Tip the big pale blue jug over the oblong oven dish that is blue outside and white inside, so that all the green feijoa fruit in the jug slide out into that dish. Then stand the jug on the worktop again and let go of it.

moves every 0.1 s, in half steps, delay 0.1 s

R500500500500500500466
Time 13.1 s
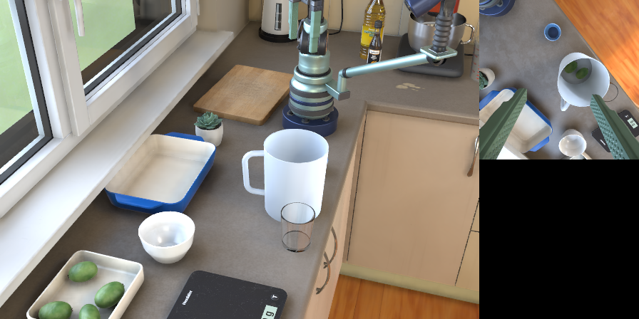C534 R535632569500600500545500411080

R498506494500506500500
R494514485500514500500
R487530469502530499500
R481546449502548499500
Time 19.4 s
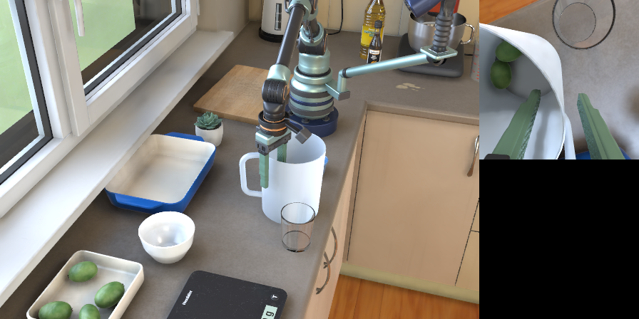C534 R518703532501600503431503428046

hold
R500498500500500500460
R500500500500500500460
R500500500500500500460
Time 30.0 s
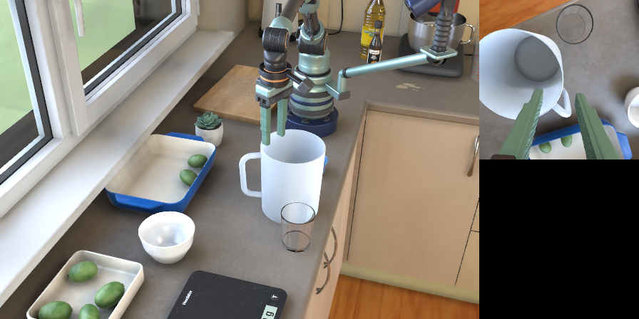C534 R518673532501600503431503428040

hold
hold
hold
hold
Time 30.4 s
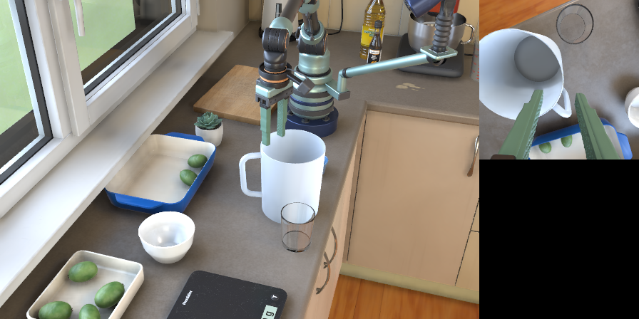C534 R518674532501600503431503428040

hold
hold
hold
hold
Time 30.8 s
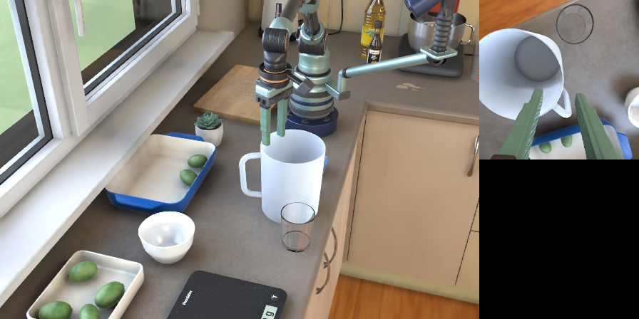C534 R518674532501600503431503428040

done
